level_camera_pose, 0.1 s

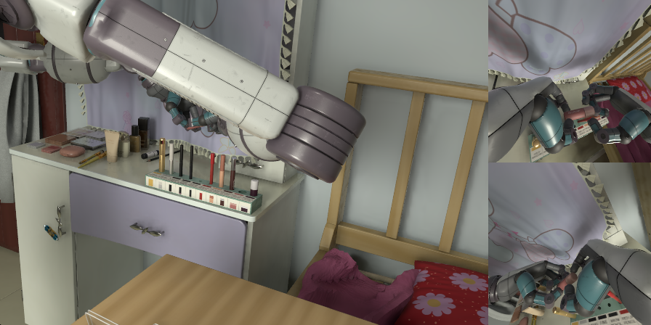R -93 361 1333, -76 37 53, 63 22 75, 16, tips 24 33 133, 26 84 135, 9 54 93. L -124 382 1348, 38 62 -69, -56 -44 -70, 5, tips 24 -39 133, 27 -74 135, 9 -56 78. Base. Camera 551, 3 33 94, 100 -8 0
R477590583424537553563522575016t500500500i500500500m500500500 L469595587538562431444456430005t500500500i500500500m500500500 B500500500

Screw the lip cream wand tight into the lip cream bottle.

R477590583423535553561515578016t500499500m500500499 L469595587538562431444456430000t502487495i502513494
